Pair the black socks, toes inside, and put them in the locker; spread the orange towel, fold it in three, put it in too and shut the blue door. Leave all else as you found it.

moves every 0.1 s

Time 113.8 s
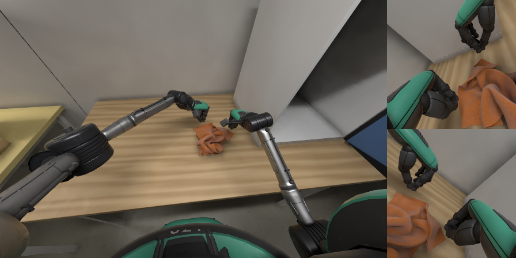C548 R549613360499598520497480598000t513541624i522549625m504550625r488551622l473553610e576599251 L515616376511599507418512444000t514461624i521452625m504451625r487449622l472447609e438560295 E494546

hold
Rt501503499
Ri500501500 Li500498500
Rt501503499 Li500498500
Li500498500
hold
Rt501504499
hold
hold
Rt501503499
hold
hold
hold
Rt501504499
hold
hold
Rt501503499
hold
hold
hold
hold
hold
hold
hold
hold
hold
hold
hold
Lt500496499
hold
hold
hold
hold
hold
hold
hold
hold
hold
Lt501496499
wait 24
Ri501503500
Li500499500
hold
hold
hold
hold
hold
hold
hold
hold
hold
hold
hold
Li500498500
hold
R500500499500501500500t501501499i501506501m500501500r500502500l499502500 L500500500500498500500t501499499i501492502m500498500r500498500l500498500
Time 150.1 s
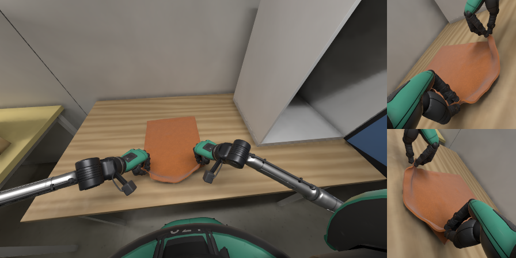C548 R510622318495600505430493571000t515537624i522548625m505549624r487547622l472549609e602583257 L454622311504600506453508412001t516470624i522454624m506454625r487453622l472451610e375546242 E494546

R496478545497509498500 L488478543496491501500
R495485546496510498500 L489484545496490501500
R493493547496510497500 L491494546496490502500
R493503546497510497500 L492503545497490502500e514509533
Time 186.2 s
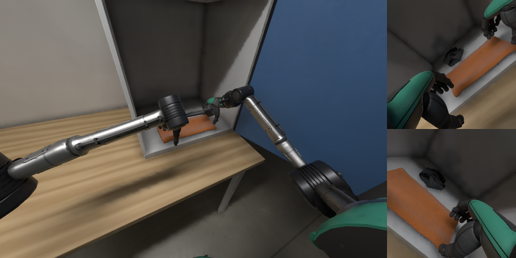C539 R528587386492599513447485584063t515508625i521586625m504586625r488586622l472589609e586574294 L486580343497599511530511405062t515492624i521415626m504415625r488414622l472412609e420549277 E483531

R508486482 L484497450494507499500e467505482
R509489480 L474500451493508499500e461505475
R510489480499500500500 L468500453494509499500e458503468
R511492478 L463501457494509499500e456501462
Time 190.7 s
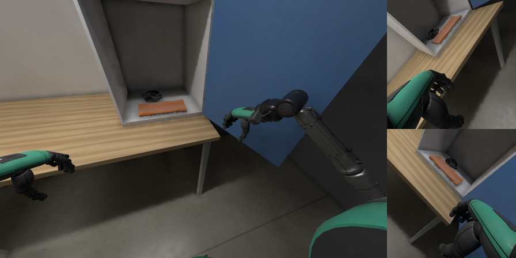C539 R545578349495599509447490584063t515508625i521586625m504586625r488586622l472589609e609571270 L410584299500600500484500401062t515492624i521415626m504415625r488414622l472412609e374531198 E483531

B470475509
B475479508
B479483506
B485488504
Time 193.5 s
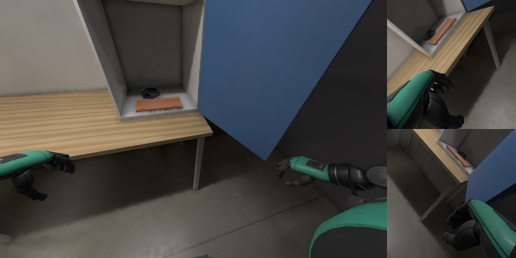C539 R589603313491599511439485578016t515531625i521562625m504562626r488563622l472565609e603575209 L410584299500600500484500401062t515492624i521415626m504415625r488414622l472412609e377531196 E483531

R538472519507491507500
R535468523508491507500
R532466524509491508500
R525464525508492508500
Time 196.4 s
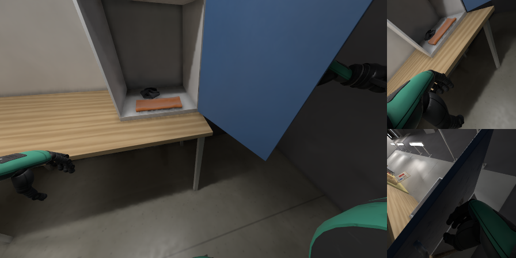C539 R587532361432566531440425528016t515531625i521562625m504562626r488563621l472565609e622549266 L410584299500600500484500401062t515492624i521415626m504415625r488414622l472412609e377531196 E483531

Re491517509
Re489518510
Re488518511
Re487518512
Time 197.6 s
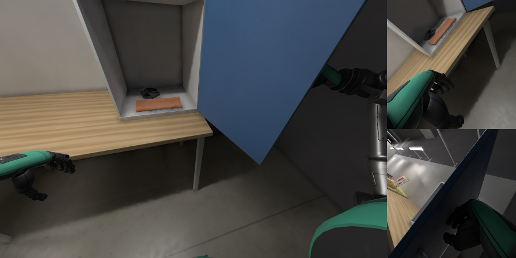C539 R574532356429562532443422526016t515531625i521562625m504562626r488563621l472565609e608572273 L410585299500600500484500401062t515492624i521415626m504415625r488414622l472412609e377531196 E483531

R462500480500504500500
R459499481500504500500
R456500482500504501500e495514484
R452500483500505501500
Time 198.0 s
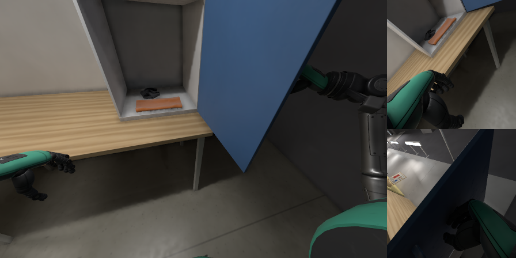C539 R555532347431562537445422530016t515531625i521562625m504562626r488563622l472565609e605579266 L410585299500600500484500401062t515492624i521415626m504415625r488414622l472412609e377531196 E483531

R448500485500506500500
R446499487500506500500
R445500491500506500500
R445500494500506501500
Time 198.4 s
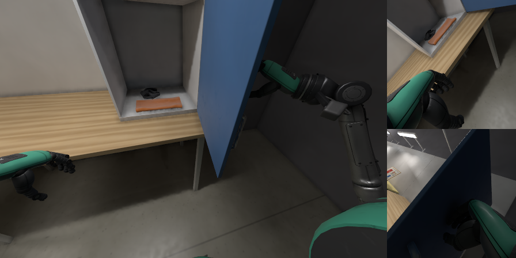C539 R536532344435563542447422534016t515531625i521562625m504562626r488563621l472565609e605581263 L410585299500600500484500401062t515492624i521415626m504415625r488414622l472412609e377531196 E483531

R445500497500506501500
R445499500500506501500
R445499504500506500500e496486532
R445500508500506500500e480496540
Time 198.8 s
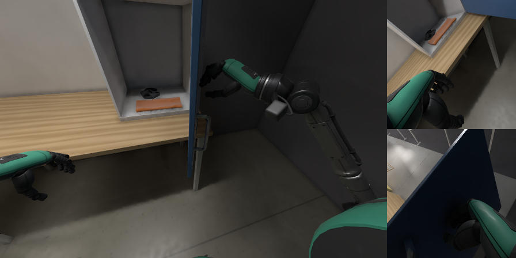C539 R510533344439563548451422539016t515531625i521562625m504562626r488563621l472565609e606575272 L410584299500600500484500401062t515492624i521415626m504415625r488414622l472412609e376531196 E483531

R446500512500506500500e463506543
R447500515501506501500e450512540
R448499518501507501500
R448499521500507500500
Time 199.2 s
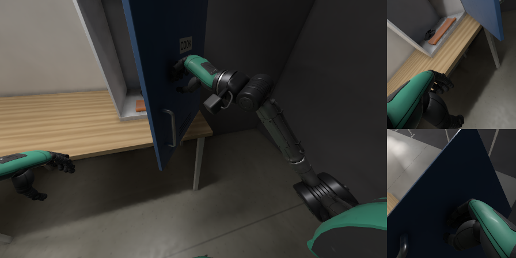C539 R489532350443562554455422543016t515531625i521562625m504562626r488563621l472565609e588578288 L410584299500600500484500401062t515492624i521415626m504415625r488414622l472412609e377531196 E483531

R450500524500507500500
R451501528500507500500
R453501530500507499500
R456500532500507499500
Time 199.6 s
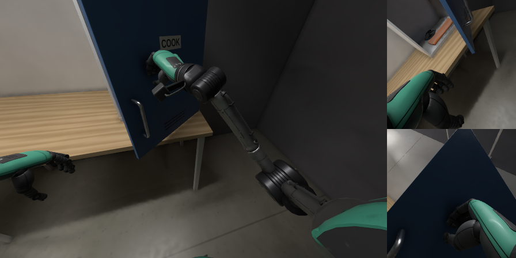C539 R469532362448562558459422547016t515531625i521562625m504562626r488563622l472565609e565579298 L410584299500600500484500401062t515492624i521415626m504415625r488414622l472412609e377531196 E483531

R460501533500507500500
R463501534500506500500
R467501533500506500500e472480513
R470501533500506499500e482473517
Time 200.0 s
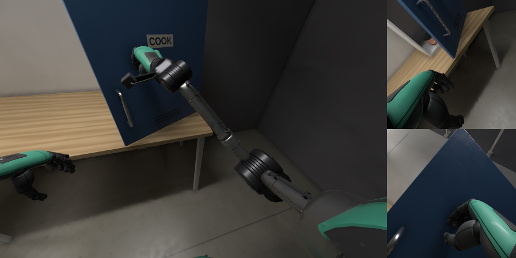C539 R455532375453562562463422550016t515531625i521562625m504562626r488563621l472565609e550574303 L410585299500600500484500401062t515492624i521415626m504415625r488414622l472412609e377531196 E483531

R475502532500506499500e487470517
R478502531500505500500e489470515
R482500531500504500500e487473511
R484500531500504500500e481479506
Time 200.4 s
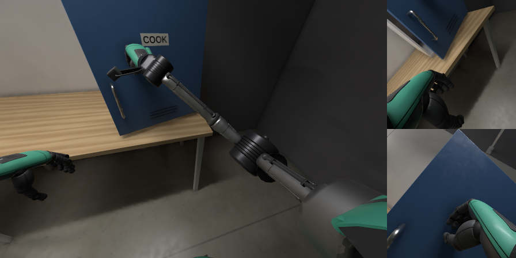C539 R447532386456562565465422552016t515531625i521562625m504562625r488563622l472565609e544562309 L410584299500600500484500401062t515492624i521415626m504415625r488414622l472412609e377531196 E483531

R485501529500505500500e477483502
R487501527500505500500
R490501524500504499500
R493501521500503499500
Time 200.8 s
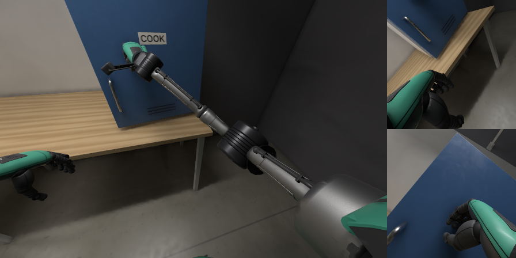C539 R441532397460562567468422553016t515531625i521562625m504562625r488563621l472565609e535555310 L410585299500600500484500401062t515492624i521415626m504415625r488414622l472412609e377531196 E483531

R495501519500503500500
R495500517500503500500
R494501515500503500500
R494500515500503500500e489482500
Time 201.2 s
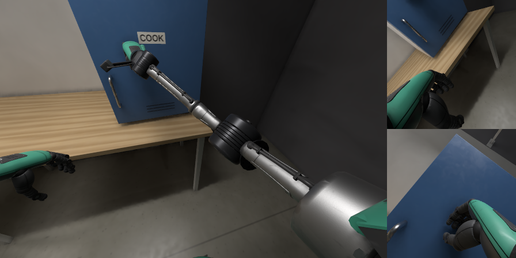C539 R438532404462562568470422554016t515531625i521562625m504562625r488563621l472565609e528550309 L410585299500600500484500401062t515492624i521415626m504415625r488414622l472412609e377531196 E483531

R496500511e493483501
R499499506e497491501
hold
hold
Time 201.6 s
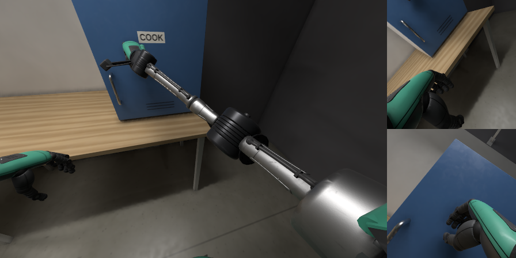C539 R437533407463562569471422555016t515531625i521562625m504562625r488563621l472565609e527545309 L410584299500600500484500401062t515492624i521415626m504415625r488414622l472412609e377531196 E483531

hold
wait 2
R502499500
hold
R501499500
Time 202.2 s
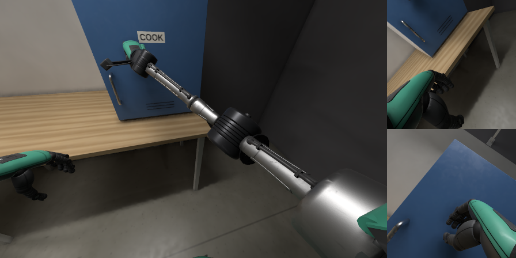C539 R438532407463562569471422555016t515531625i521562625m504562625r488563621l472565609e527545310 L410584299500600500484500401062t515492624i521415626m504415625r488414622l472412609e377531196 E483531

hold
hold
R507499481t500495500i500505500m500505500r500505500l500505500
R515500461t500490500i500511500m500511500r500510500l500510500
R524504454499500499500t500485500i500515500m500513500r500513500l499515500
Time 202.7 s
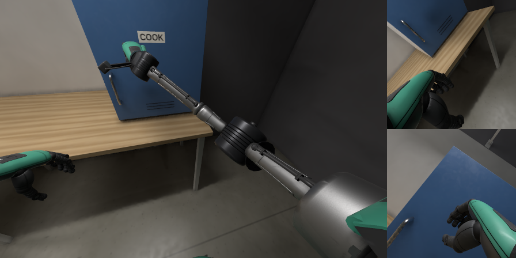C539 R441532397463562569471422555029t515525625i521569625m504569626r488570622l472571610e533552310 L410584299501600500484500401062t515492624i521415626m504415625r488414622l472412609e377531196 E483531

R528506459497500498500t500483500i500517500m500514500r500517500l500517500e537526500
R534511467495500497500t500482500i500518500m500516500r500517500l501514500e539519500
R538515472493499496500t500486500i500514500m500516500r500514500l501513498e541516499
R542518475492499496500r500509500e542515497
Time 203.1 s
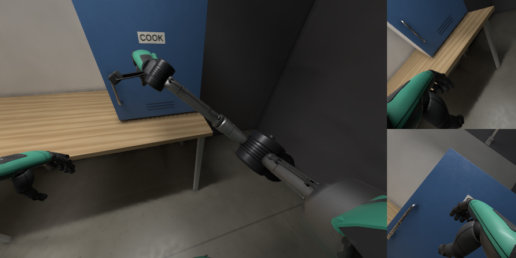C539 R455538383465568565468427560068t515505625i521589626m504588626r488589622l473590609e549562310 L410585299501600500484500401062t515492624i521415626m504415625r488414622l472412609e377531196 E483531

R543518476492499496500
R544517477492499495500l500501500
R544518477492499495500
R544518477492499495500
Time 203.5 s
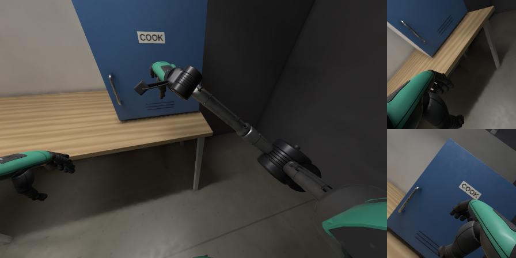C539 R471544374468575558464434566073t515503625i521591626m504591626r488591622l473593608e566567306 L410585299501600500484500401062t515492624i521415626m504415625r488414622l472412609e377531196 E483531

R544518477492499495500
R544518477492499495500
R544518477492499495500l500501500e546496483
R544518477492499495500e547492481
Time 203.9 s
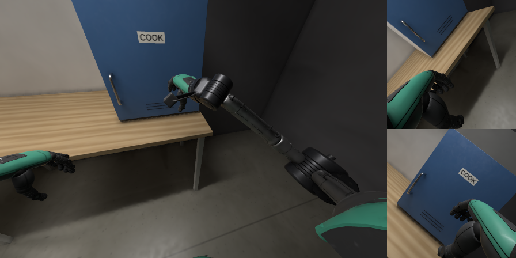C539 R491553363473583548459445572073t515503625i521591626m504591626r488591622l473592608e583568300 L410585299501600500484500401062t515492624i521415626m504415625r488414622l472412609e377531196 E483531

R544518477492499495500
R544518477492499495500
R544518477492499496500
R544518477492499496500
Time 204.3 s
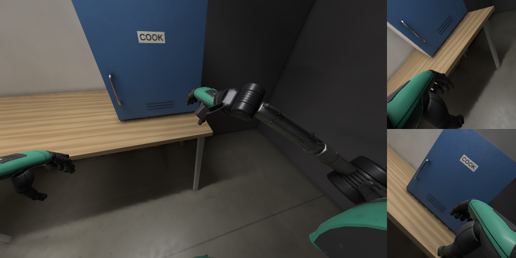C539 R507559354477589540455453576073t515503625i521591626m504591626r488591622l473592608e603562289 L410584299501600500484500401062t515492624i521415626m504415625r488414622l472412609e377531196 E483531

R541517479492499496500
R526511486494500497500
R510504494497500498500
hold
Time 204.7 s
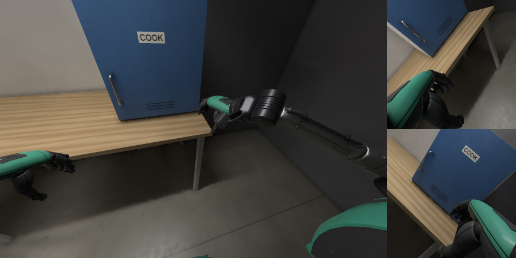C539 R518564348480592533453461579073t515503625i521591626m504591626r488591622l473592608e615552279 L410584299500600500484500401062t515492624i521415626m504415625r488414622l472412609e376531196 E483531

R500500501
hold
hold
hold
